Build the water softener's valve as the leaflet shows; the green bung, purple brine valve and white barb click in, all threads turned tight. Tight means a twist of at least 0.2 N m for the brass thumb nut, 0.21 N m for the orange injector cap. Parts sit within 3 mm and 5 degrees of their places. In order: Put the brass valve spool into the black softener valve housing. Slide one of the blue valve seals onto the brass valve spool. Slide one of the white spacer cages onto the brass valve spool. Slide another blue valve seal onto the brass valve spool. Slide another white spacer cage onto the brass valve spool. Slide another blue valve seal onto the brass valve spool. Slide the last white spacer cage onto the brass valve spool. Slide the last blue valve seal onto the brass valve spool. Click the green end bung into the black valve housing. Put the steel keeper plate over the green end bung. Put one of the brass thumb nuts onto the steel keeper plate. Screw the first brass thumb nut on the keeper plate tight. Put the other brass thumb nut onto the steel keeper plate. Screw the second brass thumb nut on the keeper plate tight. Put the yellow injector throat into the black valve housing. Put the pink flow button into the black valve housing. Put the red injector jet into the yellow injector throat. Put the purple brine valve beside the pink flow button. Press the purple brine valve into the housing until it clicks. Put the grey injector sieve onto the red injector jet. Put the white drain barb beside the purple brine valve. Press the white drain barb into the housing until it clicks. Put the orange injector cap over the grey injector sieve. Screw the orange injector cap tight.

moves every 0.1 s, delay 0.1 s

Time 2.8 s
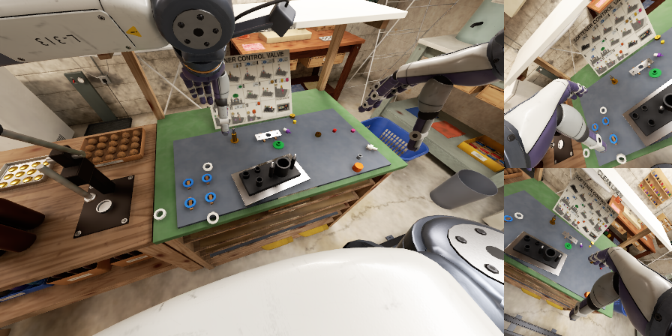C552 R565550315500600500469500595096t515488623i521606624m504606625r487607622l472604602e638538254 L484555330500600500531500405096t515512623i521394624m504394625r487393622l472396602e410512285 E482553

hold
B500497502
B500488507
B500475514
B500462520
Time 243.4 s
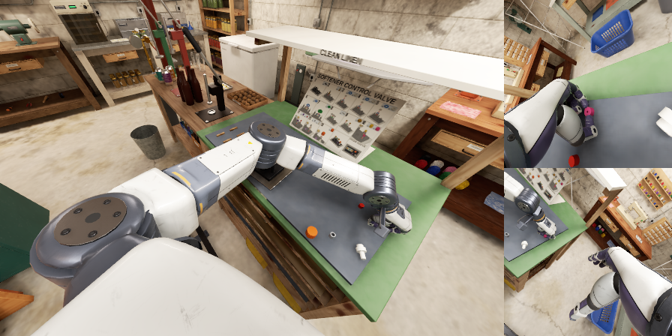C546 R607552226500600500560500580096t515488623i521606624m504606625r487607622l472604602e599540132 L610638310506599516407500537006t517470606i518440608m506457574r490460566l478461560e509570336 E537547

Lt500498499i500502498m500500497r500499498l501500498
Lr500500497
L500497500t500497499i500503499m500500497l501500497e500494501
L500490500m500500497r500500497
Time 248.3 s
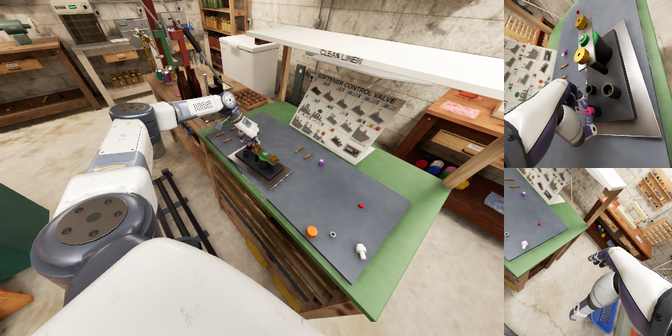C546 R607552226500600500560500580096t515488623i521606624m504606625r487607622l472604602e599540132 L499626405502598521407494537006t517468607i518440607m507456566r490458559l478459553e426562346 E537547

Lt500504500i499491501m500501505r500500503l500500503
Li499492501m500501505r500499503
Lm500500505r500500502l500500503
Li500501500r500500502
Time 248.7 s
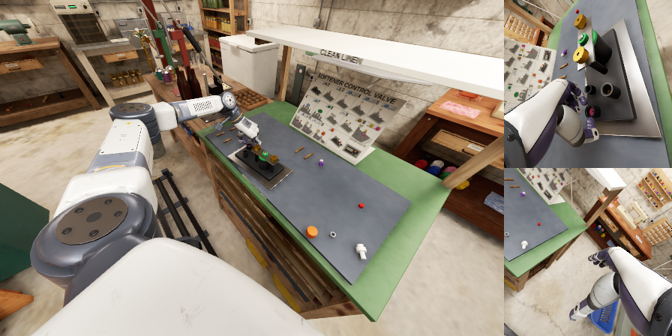C546 R607552226500600500560500580096t515488623i521606624m504606625r487607622l472604602e599540132 L498627405502598521407494537015t517474607i517431607m507457571r490458562l478460556e426562346 E537547

Ll500500502
Lr500500502
Lm500500501
Lr500501501l501501501
L501499500
L502492499r500501501
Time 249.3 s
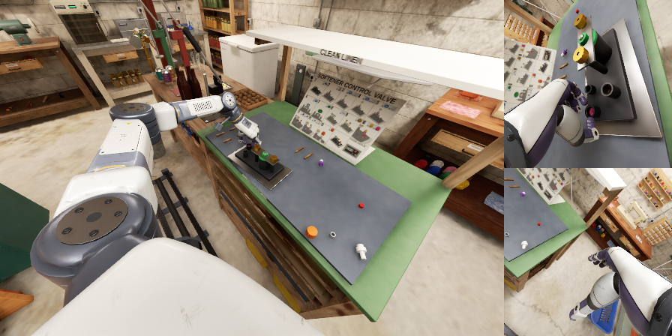C546 R607552226500600500560500580096t515488623i521606624m504606625r487607622l472604602e599540132 L499627405502598521407494537015t517474607i517432607m507456574r490458565l478460559e426562346 E537547

L504485497
L513478490500498500500
L524475482500496500500
L537471473500495500500
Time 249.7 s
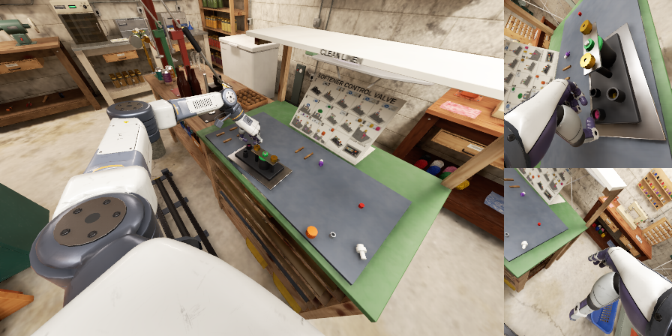C546 R607552226500600500560500580096t515488623i521606624m504606625r487607622l472604602e599540132 L501622404502598521407494536015t517474607i517432607m507456574r490459566l479461559e426560346 E537547

L544468468499494499500
L550470464499493499500e510486505
L553477462499492499500
L555489461499492499500
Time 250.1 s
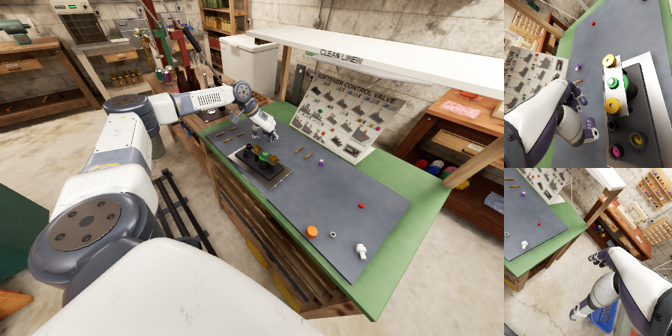C546 R607552226500600500560500580096t515488623i521606624m504606625r487607622l472604602e599540132 L514611394501598520405495530015t517474607i517432607m507456574r490459566l479461559e427556347 E537547

L556500460499492499500
L556509459499491499500e533497510
L555513459499491499500e538497509
L555516460499492499500e543499508
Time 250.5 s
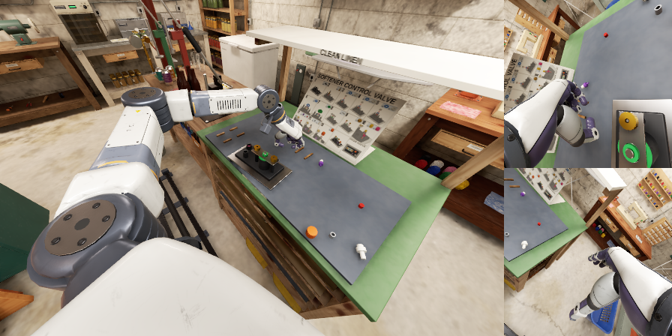C546 R607552226500600500560500580096t515488623i521606624m504606625r487607622l472604602e599540132 L539609376499598520402496517015t517474607i517432607m507456574r490459566l479461559e438554350 E537547

L555518460500492499500e547503506
L555520460500492499500e551504504
L554520460500492499500
L554521460499492498500
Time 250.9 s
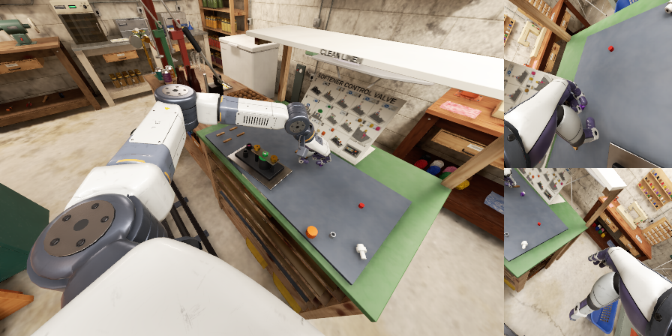C546 R607552226500600500560500580096t515488623i521606624m504606625r487607622l472604602e599540132 L560615360498598519400497507015t517474607i517432607m507456574r490459566l479461559e456554353 E537547

L554522460499492498500
L553523462500492499500
L553523462500492499500e558516484
L548522465500492499500e553515481
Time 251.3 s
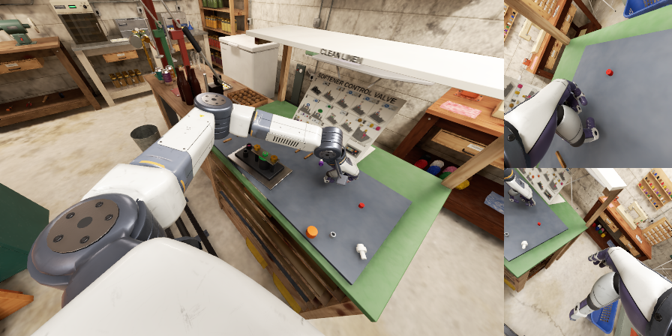C546 R607551226500600500560500580096t515488623i521606624m504606625r487607622l472604602e599540132 L582623345498598517400498496015t517474607i517432607m507456574r490459566l479461559e479560351 E537547

L541519470500493499500e545514480
L530514478500495499500
L519509486500497499500
L509505494
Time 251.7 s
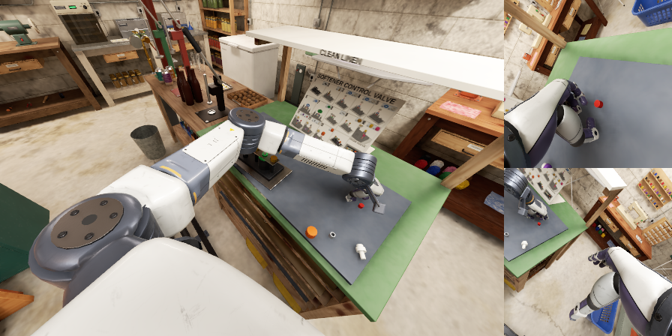C546 R607552226500600500560500580096t515488623i521606624m504606625r487607622l472604602e598540132 L598632332497599517401499487015t517474607i517432607m507456574r490459566l479461559e497566343 E537547

hold
hold
L500500500
hold
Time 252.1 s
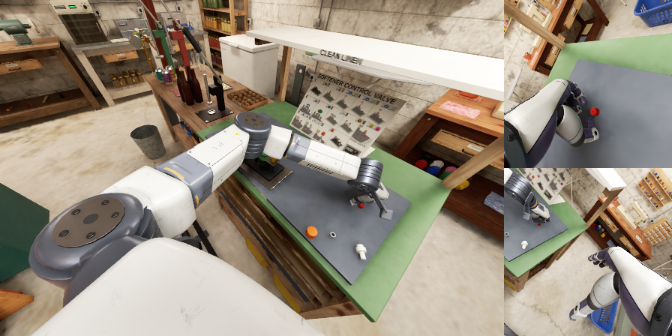C546 R607552226500600500560500580096t515488623i521606624m504606625r487607622l472604602e599540132 L601633331497599517401500486015t517474607i517432607m507456574r490459566l479461559e500567342 E537547

hold
L501505500
L501509500
L501512500
L501510500
L500507500
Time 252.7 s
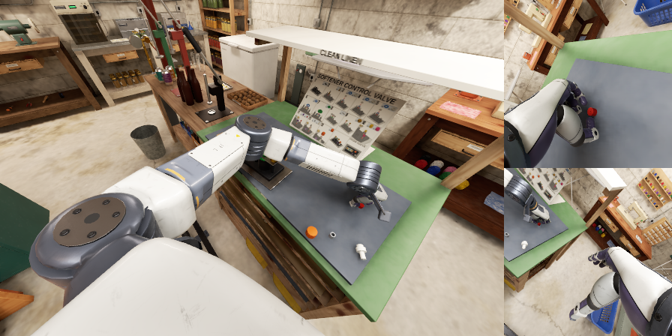C546 R607552226500600500560500580096t515488623i521606624m504606625r487607622l472604602e599540132 L601636331497599517401500486015t517474607i517432607m507456574r490459566l479461559e500569341 E537547

L500503500
hold
hold
Lt500495500i500505501
hold
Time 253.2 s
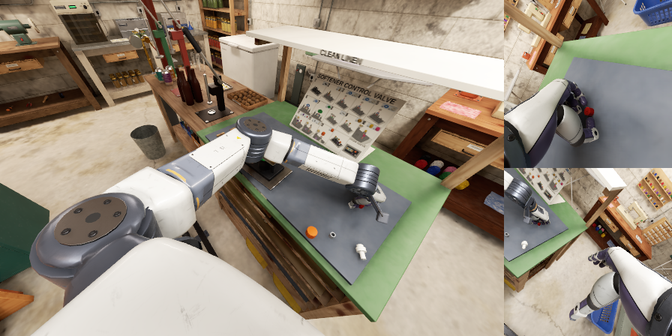C546 R607552226500600500560500580096t515488623i521606624m504606625r487607622l472604602e599540132 L601638331497599517401500486015t517474607i517432607m507456574r490459566l479461559e500570341 E537547

Li500505500
Li501506500
Lt500499500i501506500
Lt500498500i501505500
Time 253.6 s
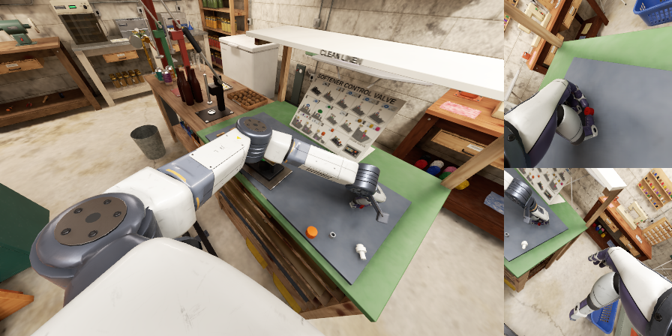C546 R607552226500600500560500580096t515488623i521606624m504606625r487607622l472604602e599540132 L601638331497599517401500486006t517469607i518439608m507456574r490459566l479461559e500570341 E537547

Lt500499499i500501499
Li500502498m500500499
L500499500t501498498i501503498m500500497r500500497l500500497
L500493500t501497499i501504499
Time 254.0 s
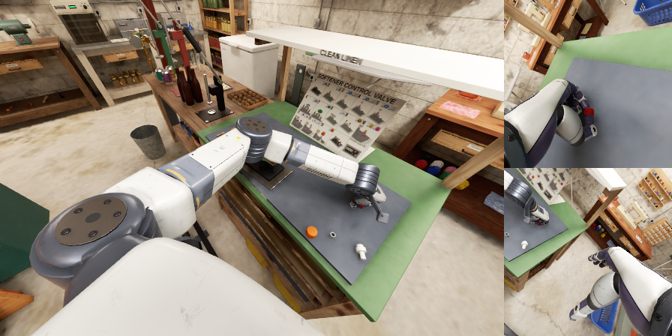C546 R607552226500600500560500580096t515488623i521606624m504606625r487607622l472604602e599540132 L601637331497599517401500486005t517468606i518441608m507456574r490459566l479461559e500570341 E537547

L499487501m500500497
L492482504500497500500m500500497r500500497l500499498
L483481509500494500500i500504498m500500497l500499498e486486510
L469477518500490500500m500500497r500500497l500499498e473483516
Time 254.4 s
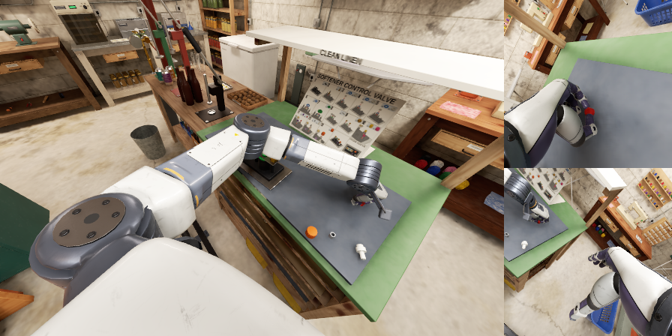C546 R607552226500600500560500580096t515488623i521606624m504606625r487607622l472604602e598540132 L599632332497599517401500484004t518467606i519442609m507456570r490459561l479460556e499568342 E537547

L457476524500486500500e464484518
L448474529500483500500m500500498r499499499e455483519
L445474531500482500500
L443473532500482501500
